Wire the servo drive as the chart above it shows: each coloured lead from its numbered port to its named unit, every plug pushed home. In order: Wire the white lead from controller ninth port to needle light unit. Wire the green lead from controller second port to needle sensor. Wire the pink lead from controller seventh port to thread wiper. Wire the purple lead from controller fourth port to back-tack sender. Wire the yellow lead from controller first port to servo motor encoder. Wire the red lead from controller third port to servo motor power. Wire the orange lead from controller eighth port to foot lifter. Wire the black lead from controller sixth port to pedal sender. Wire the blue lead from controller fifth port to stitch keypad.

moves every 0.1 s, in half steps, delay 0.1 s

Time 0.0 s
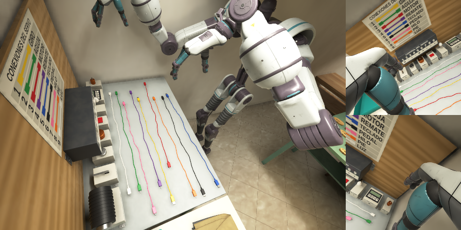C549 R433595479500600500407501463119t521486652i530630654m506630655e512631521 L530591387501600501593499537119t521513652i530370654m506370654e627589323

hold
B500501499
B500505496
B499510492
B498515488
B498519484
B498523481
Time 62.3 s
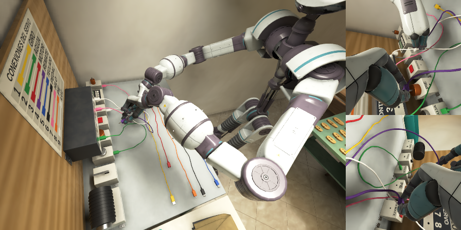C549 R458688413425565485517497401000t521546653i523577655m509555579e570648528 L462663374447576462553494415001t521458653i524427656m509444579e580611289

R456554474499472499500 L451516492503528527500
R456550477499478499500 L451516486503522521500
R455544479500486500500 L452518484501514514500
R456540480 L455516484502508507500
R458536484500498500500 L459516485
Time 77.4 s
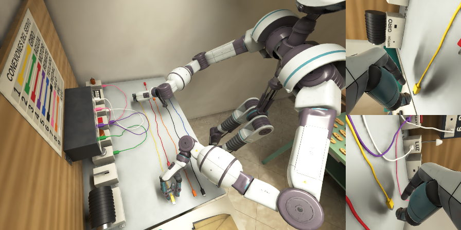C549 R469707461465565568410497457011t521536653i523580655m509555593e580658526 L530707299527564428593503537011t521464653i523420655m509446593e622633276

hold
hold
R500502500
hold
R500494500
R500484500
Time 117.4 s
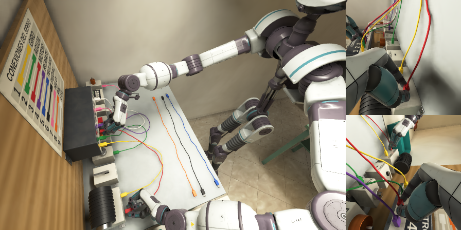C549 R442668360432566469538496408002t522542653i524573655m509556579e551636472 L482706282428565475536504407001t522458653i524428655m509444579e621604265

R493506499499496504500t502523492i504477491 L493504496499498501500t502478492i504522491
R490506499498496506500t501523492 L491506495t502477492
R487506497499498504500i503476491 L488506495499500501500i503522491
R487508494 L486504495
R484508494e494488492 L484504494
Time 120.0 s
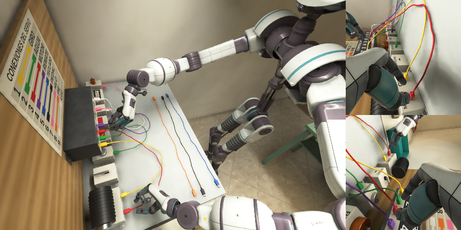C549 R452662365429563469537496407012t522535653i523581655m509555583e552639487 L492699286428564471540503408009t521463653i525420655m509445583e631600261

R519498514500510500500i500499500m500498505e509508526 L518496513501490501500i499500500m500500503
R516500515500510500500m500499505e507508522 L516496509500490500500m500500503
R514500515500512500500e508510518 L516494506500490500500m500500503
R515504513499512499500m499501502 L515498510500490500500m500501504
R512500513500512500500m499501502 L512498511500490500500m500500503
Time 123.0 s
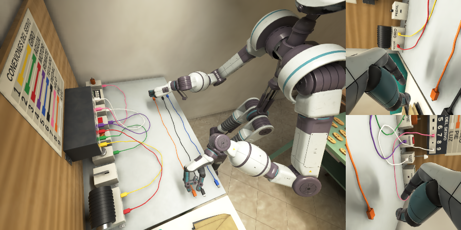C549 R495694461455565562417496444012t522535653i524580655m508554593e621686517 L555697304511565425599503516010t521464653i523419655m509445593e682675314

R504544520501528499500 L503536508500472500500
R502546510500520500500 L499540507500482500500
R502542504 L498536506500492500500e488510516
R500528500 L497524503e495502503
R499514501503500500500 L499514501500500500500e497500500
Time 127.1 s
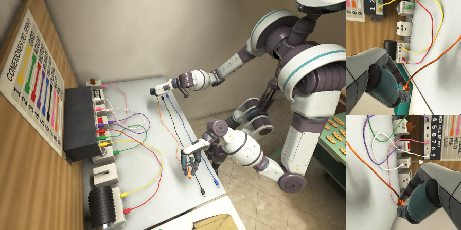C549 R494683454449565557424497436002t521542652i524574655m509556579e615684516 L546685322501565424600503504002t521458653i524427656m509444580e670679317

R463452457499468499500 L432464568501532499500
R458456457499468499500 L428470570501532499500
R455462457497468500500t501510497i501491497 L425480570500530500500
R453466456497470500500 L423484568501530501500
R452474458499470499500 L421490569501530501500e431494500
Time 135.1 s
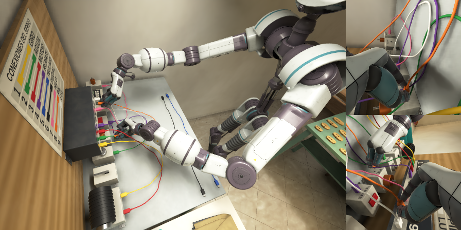C549 R428669405430565470535496407003t522542653i524574654m509555581e551635497 L450707377428565475536504407001t520459653i524430655m509445581e595657312

hold
hold
hold
hold
hold
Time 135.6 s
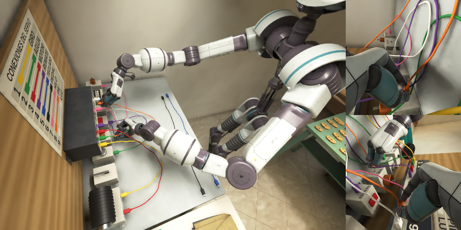C549 R428669405430565470535496407003t521542653i524574655m509555582e551635497 L450707377428565475536504407001t520459653i524430655m509445581e595657312

hold
hold
hold
hold
hold
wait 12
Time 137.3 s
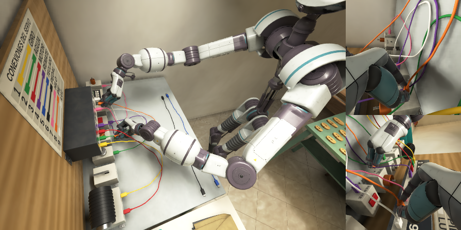C549 R428669405430565470535496407003t521542653i524574655m509555582e551635497 L450707377428565475536504407001t520459653i524430655m509445581e595657312

hold
hold
hold
hold
hold
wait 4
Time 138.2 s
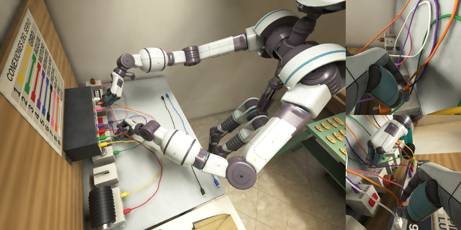C549 R428669405430565470535496407003t521542652i524574655m509555582e551635497 L450707377428565475536504407001t520459653i524430655m509445581e595657312

hold
hold
hold
hold
hold
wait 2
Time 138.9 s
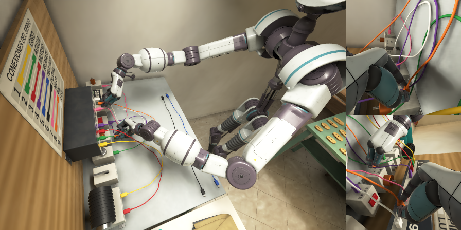C549 R428669405430565470535496407003t521542653i524574655m509555582e551635497 L450707377428565475536504407001t520459653i524430655m509445581e595657312

hold
hold
hold
hold
hold
hold
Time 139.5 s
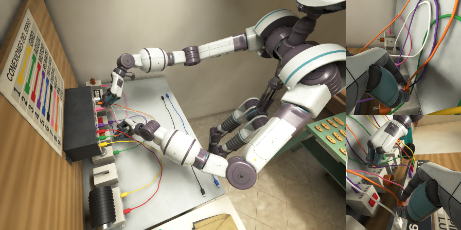C549 R428669405430565470535496407003t521542652i524574655m509555582e551635497 L450707377428565475536504407001t520459653i524430655m509445581e595657312

hold
hold
hold
R499500499502500494500 L499500501500504497500
R497498497505500488500 L497498500501508496500
R493492496506500484500t501504499 L494496500502510494500i501507498m500500501
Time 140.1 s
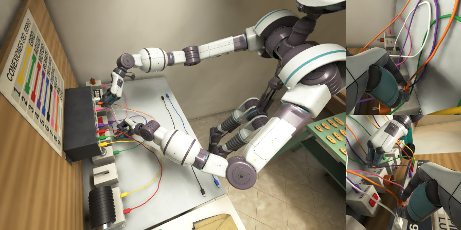C549 R428669405431566471535496406003t521542652i524574655m509555582e551635497 L450707377429566476536504407001t520459653i524430655m509445581e594657312

R493494493507500483500i500496499 L494500498504510493500t502491498i502508497m500499500
R490498494505500486500 L491502498502508494500t502493499i501507498m500499499
R488498495502500491500 L488500495501504496500t502491498i501508498
R490500496 L490500496t501492498i500506498
R490498496 L490500496
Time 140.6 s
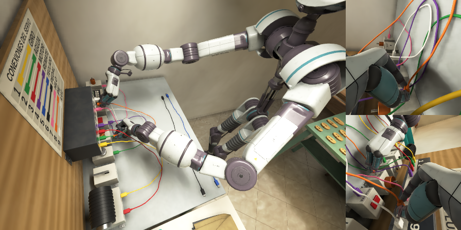C549 R426669403440575474535495406003t522542653i524574655m509555582e546627490 L448707377430569482529504404001t521459654i524430655m509444580e589650309

R491500498i501495498 Lm500501501
Rt500505499i501494498m500500499 L496500499i501508498
Rt500506499i501493498m500500498 Lt501491498i501509498
Rt500508498i501492498 Lt502489497i502511497m500499499
Rt500509498i501492498m500500498 Lt501488497i502512496m500499498
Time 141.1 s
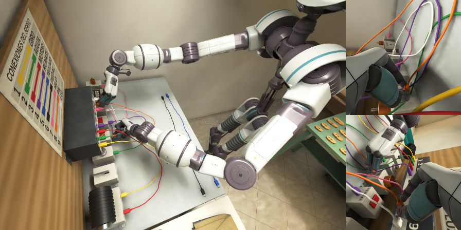C549 R425668403440575474535495406002t522542653i524573654m509555581e545626488 L447706376430569482529504404001t521459653i524429656m509445581e588649309

Rt500510497i501491497 Lt501486496i502513495
Li502514495
Rt501510497i502490497 Lt501485496
hold
hold
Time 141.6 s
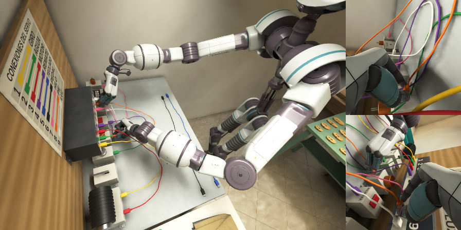C549 R425668403440575474535496406001t522542653i524573654m509555579e545626488 L447706376430569481529504405002t521459654i524429656m509444579e588649309

hold
hold
R499502499
hold
hold
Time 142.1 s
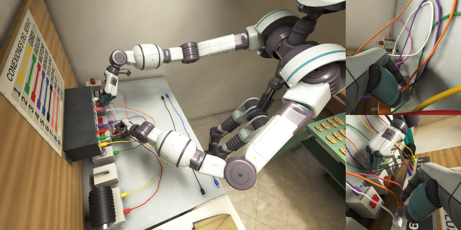C549 R425668403440575474535496406002t522542653i525573654m509555579e545626488 L447706376430569481529504405002t521459654i524429656m509444579e588649309

hold
hold
R496502499500498500500t501513496i501488496 L496502499500504500500t502482495i503517494
R493504499501496501500t502520494i503481493 L494502498500508503500t502476492i504524491
R490504496t502521493i503480493 L491502495t502475491i504525490
R488504495 L488506495
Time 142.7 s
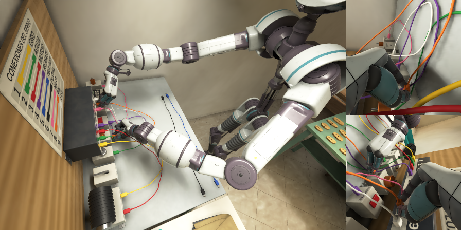C549 R425668403440575473536496407001t522543653i524573654m509555579e545625488 L446706376429569483527504404001t522459654i524429655m509444579e588647308

R486504495 L486506498
R484506497 L486506498
R483506495 L484506497
R483508495 L484506497
L486506498
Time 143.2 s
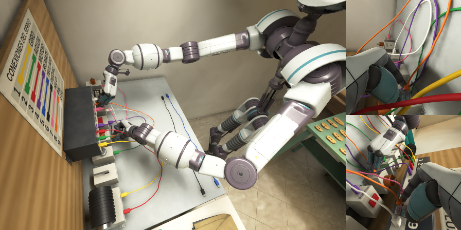C549 R424668403440575473537496407001t523543653i525573654m509555579e544623485 L445706375429568484526504404001t522458653i524429656m509444579e586646308

R488508495
hold
hold
hold
R487508497499500501500 L489508498
R486508495 L487508497499502501500
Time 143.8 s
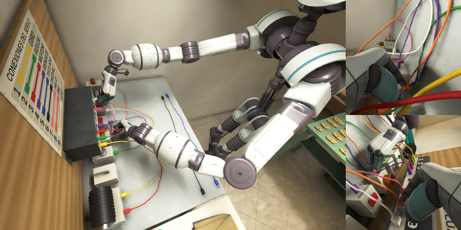C549 R423668402440575473537496407001t523543653i525573654m509555579e544623484 L445706375429568484526504404001t523459653i524429656m509444579e586646308

R484510494 L486508495
R483510493 L483508495
hold
L483510495
hold
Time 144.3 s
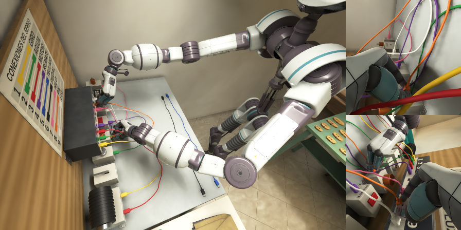C549 R423668402439575473537496407001t523543653i525573654m509555579e544622483 L444706375428568484526504403001t523459653i524429656m509444579e586646308

hold
R488510495499500501500t500510497i501490497 L487508497t501477493i504522491m500500501
R491508498t499500500i500499500 L491508498t499487496i501511495m500499504
R496508499t500499500i500501500 L497506500t498499499i499498498m500499509
R500506500 L501506501t498503500i498494499m500501511
R503506500t500499500i500501500 L500504503t498504500i499494500
R503504503t500499500 L502500504i499495500m500501505
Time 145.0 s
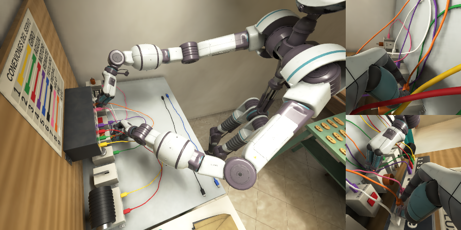C549 R423668402439574473537496407003t523541653i524574655m509555579e544624485 L445707375428568484526504403004t522459653i524425655m509444587e586646308

R510498504i500502500 L510492504t499502500i500498500
R520490507t501498500 L520484504m500501502
R538476515t502499500e515520561 L537474509i500501500
R552466522500502500500t501499500i500501500 L555466514500498500500t501502500i500498500
R558468528500508500500t499497500i499504500m500500502 L564468512500490500500
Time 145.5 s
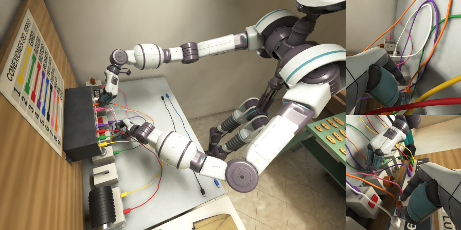C549 R427666404439574473536496407006t523539653i524576655m509555579e546627492 L449704376428568484525504403008t521463653i523421655m509446593e590647306

R560478526500514500500m500499509 L566472507500484500500
R560492526501524501500m500499506 L565482499499474501500
R557500529500532503500t499499500m500497507 L564488488499466501500
R561508533500534503500m500498505 L574492477499462501500
R565512539500534503500 L582490465499460501500
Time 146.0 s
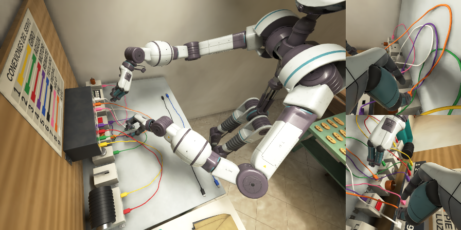C549 R442661411434574485520498402010t522536653i524580655m509554586e555635514 L466698377432568472541504409011t522465653i523419655m509446593e606659305

R569516543500534503500 L590490459499462501500
R569520545500534503500m500501502 L592494453497462500500
R567522548500532503500i500501500 L592494448497464500500
R564526549502530504500m500501502 L592496445497466500500e590532510
R564528549503528503500m500501502 L590496444497468500500e588526509
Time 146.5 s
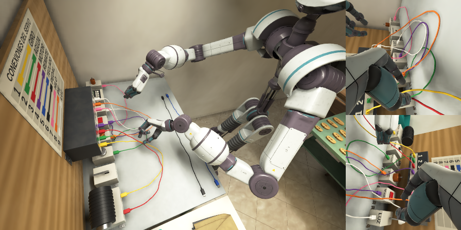C549 R459665424431572506490498401010t522536653i523580655m509553591e569646529 L489695365445568452568504427011t522464653i523419655m509446593e628671308

R564528549501528501500m500501501 L590498444497470500500
R562528547501528501500 L590498444497470500500
R561530549503528503500 L590500441496470499500
R560532550503528503500 L588500439496470499500
R558532549503528503500 L587502438497470500500
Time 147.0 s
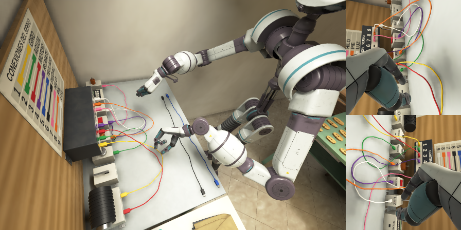C549 R476672437433570523466499406011t522536653i524581655m509554593e586658536 L513694350459567438585503447011t522465653i523419655m509446593e651674308

R558536549504528501500 L587504438497470500500
R558536549504528501500 L587504438499470499500
R558538549501530501500 L585504437499470499500
R557538548501530501500 L584506435496468499500e573494511
R557540548504530501500 L583508437496466499500e570496514
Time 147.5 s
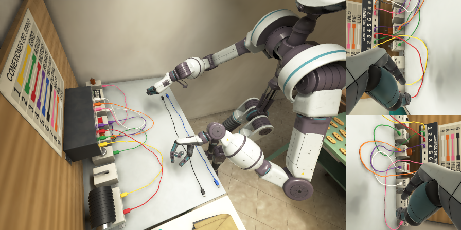C549 R491680451439569540444498417011t522536653i524581655m509554593e603668539 L537694333475567430595503470011t522464653i523419655m509446593e673673308

R554542548504532501500 L583508437496466499500
R552548544503534503500 L581514438499464499500
R548546542503536503500 L577516440499462499500
R543546538504538501500 L566520446497460497500
R535546533504540501500e537532461 L554522454497460497500
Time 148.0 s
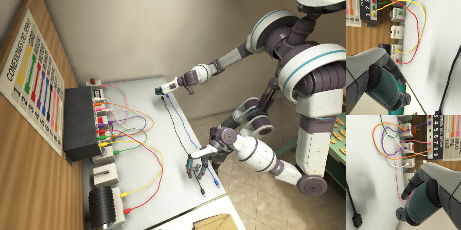C549 R506690464451567556423497436011t522536653i524581655m509554593e620676538 L559695317497566425600503499011t522464653i523419655m509446593e690672314

R525546523504538501500e526532453 L540526464499460499500
R518546516504534501500e517530451 L530532473499464499500
R512550511504526501500e514524457 L517540483499472499500
R506548505504518501500e511516470 L509542490499482499500
R501538501 L504536496499490499500
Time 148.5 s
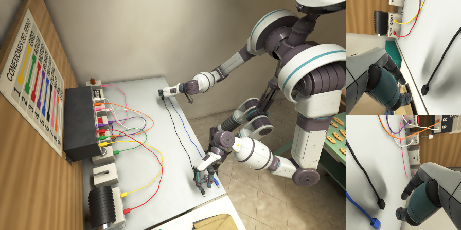C549 R513701471469565569408497462011t522536653i524581655m509554593e627683528 L571702308521565427595503530011t522464653i523419655m509446593e693678326

R501530499 L503528500
R500514500
L501506501
hold
hold
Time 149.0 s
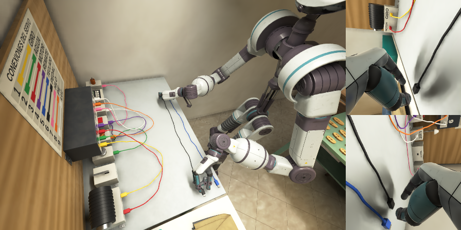C549 R514707471472564571406497465011t522536653i524581655m509554593e629684526 L571708308525565428594502534011t522464653i523419655m509446593e693680329

R501512499499498499500 L500512500500504500500
R503522500499496499500 L501522501500508500500e513488485
R501530501500496500500 L503530503500508500500e515488486
R500530500 L501530501
R499524499 L500526500
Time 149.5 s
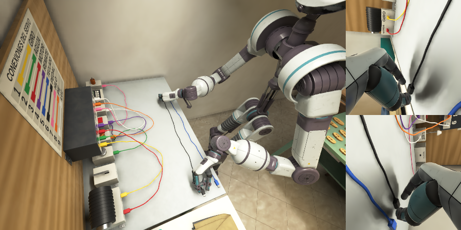C549 R514712471470565570407497463011t522536653i524581655m509554593e630684527 L572712308522564427595502530011t522464653i523419655m509446593e695678327

R500516500 L499516499
R500506500
hold
Rt501502500i500498500
Rt502506499i501493499m500500497
Rt502510498i501489497m500499496 Lt501498500i500501500
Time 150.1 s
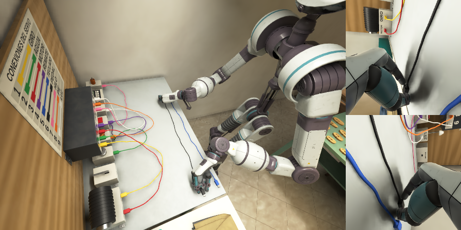C549 R514714471470565570407497463011t520537653i523581655m509554593e631685526 L572715308522565427595502530011t520464653i523419655m509446593e695678328

Rt502511498i502488497 Lt501495500i500504500
Rm500500496
Rm500500496 Lt501495500i500505500
Rt501506498i501492498m500500496 L500502500t501496500i501505500
Rt501507498m500500496 Lt501496500i501505500
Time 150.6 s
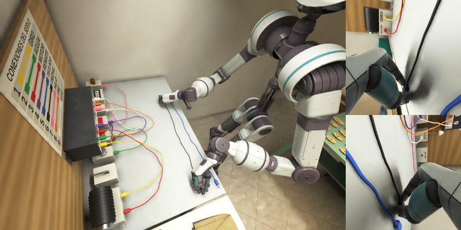C549 R514714471470564570407497463001t521543652i524576654m509554587e631685527 L572715308522565427595503530006t520460653i523422655m509446593e695678328

Ri501491498m500500496 Lt501496500i501506500
Rm500500496 L500502500500500500500t501496500i501507500
Lt501498499i501505498m500500499
Rt501508498m500501498 Lt501494498i501509497m500500497
L501504499t501489496i502512495m500501496
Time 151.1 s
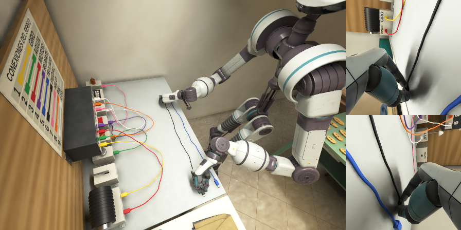C549 R514714471470565570407497463001t521543652i524575654m509553581e631685527 L571715308521564426595503530002t521458654i524425656m509446593e695678328

Lt502488496i502512496m500501496
R500502500i501491497m500502499 L500502500i502513496m500500496
R501496499 L500494503m500500496
R501486496 L499484504m500500496
R502466491500498500500t501506498i501493498 L496466507t502491498i502511497m500500496
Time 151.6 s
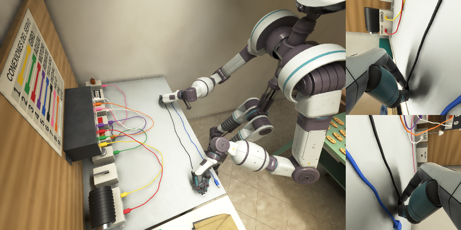C549 R514714471470565570407497463002t521543652i524575654m509556579e631685527 L572715308521564427595503530000t521457653i524426655m509446587e695678328

R502450486t501503499i500496499 L494452513497504500500t501494499i501507498m500500496
R502438480500492500500t501502500i500498500m500499501e481492507 L488440519492510503500t501495499i501506498m500500496e492494482
R500432473500484500500 L486434522485516505500i501505499m500499498e493488472
R497426470500476500500i501497499m500499502 L482430524481522507500t501493498i501506498e496482465
R494426465501472499500 L479432527476526508500t501492498i501507498m500499499e500478460
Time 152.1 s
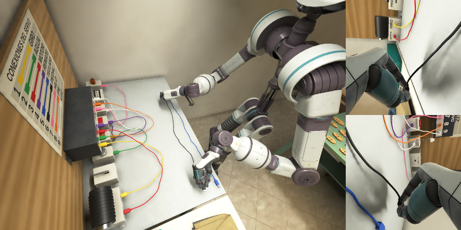C549 R514701466465564568410496457003t521542653i524576654m509555580e627683528 L569702312515561422597507523001t521458653i524426655m509446581e694677325

R485422460500470500500t501504499i501496499 L470434527477528511500t501491498i501509498m500499498e495478458
R479430452499468499500t501506498i500495499m500501499 L462442528477528511500t501490497i501510497e489478455
R470436447499466499500t501507498i500494499 L452450527479530511500t502489497i502511497
R460436443500466500500t501507498i501493498m500501498 L444452527481532512500t502488496i502512496
R452446436500466500500t501508498i501491497 L438462525484534512500
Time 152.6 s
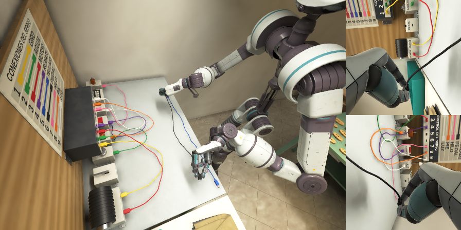C549 R509682454448564556425497434002t521543652i524575654m509556580e616678532 L559684318489544411598518496001t521457653i524426655m509445579e691672314

R446448431499464499500 L429468525487534512500m500500499
R439454427499464499500t501510497i501491497 L423476523491534510500t502489497e456476447
R435460426499464499500 L416482522493536507500e450472445
R430466425499464499500 L413490519496536504500e447468445
R426466424497464500500 L410494517499536504500e443466447
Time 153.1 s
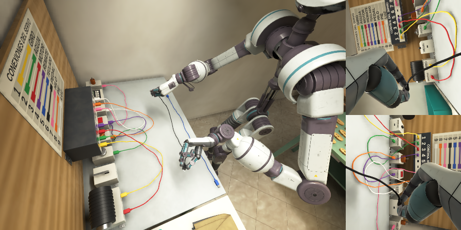C549 R495670436434565538448498415002t521543652i524574654m509556579e597671528 L539676325459532414591524466001t521457653i524427655m509444578e681667302

R425478425497462500500 L410504517501536499500
R423484427499462499500 L409512513504536496500
R419484428497462500500 L406514510505538491500
R418490430497462500500 L407522508506538487500
R423496437499462499500 L410528505507538483500t503488497e415430436
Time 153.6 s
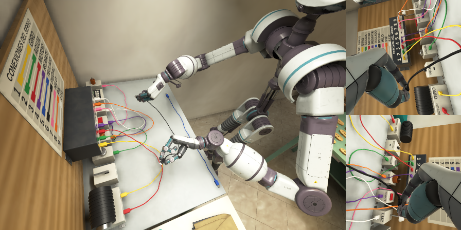C549 R475663415425565516478498403002t521543652i524574654m509556579e578658523 L514677329436532430577523440001t521457653i524427655m509444578e665659290

R426496442497464497500 L415532502507536480500e411422437
R430502449497464497500 L422536498507536477500
R436506454497466500500 L429540496506534476500e415422454
R444506464497470500500 L437538492503532476500e421430465
R450508472499472499500 L447538493503528476500e426434472
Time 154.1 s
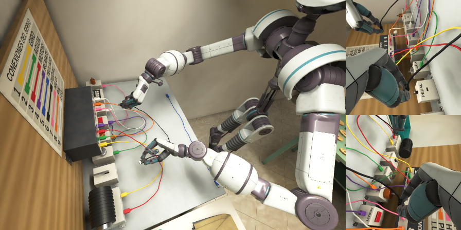C549 R457663399425565492508497400002t521543652i524574654m509556579e561643517 L492686331425547453559515420001t521457653i524427655m509444578e643642277

R458508481499476499500 L457536491503524479500e431434476
R465506485499480499500 L465530491503520481500e437436481
R472506486499482499500 L471528490502518483500e440438484
R474506487500484500500t502506499i501494499 L471528490500516484500e437440490
R467512486500486500500t501503500i500497500 L465536488500514484500e433450497
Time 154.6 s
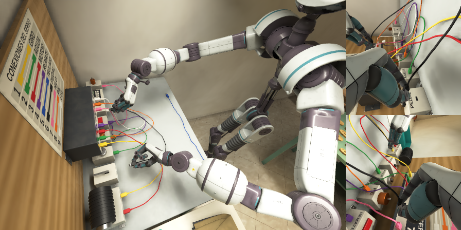C549 R447665393428565476528496404002t521543652i524574654m509556579e553634510 L481695330426559469543507410001t521457653i524427655m509444578e627628272

R458510484499490501500m500499501 L457536486502512489500e432456504
R456516483m500499502 L456538483501506493500e437468511
R459514483500498500500t501505498i501495498 L458532484
R469506486t501504498i501496498 L470522489
R483506493t501505498i501495498 L483516493
